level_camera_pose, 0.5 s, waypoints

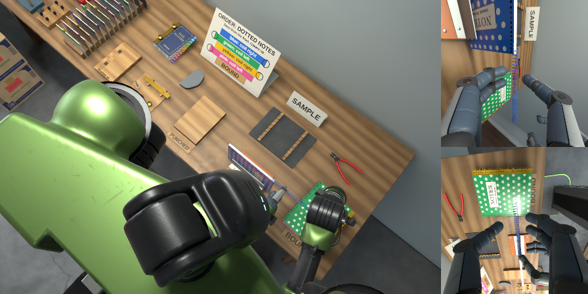R 292 1108 205, 0 100 0, -67 0 -74, 37, tips 0 -28 145, 12 26 147, -12 26 147. L 180 1158 268, 51 57 64, 44 -82 37, 25, tips 0 22 145, 12 -21 146, -12 -21 146. Base. Camera 1336, -1 94 35, 100 1 0
R573777301500600500433500426037t500500500i500500500m500500500 L545789317551557564544418537025t500500500i500500500m500500500 B500500500

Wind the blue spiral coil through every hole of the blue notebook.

L544786318541525587581445477025t500499500i500501500
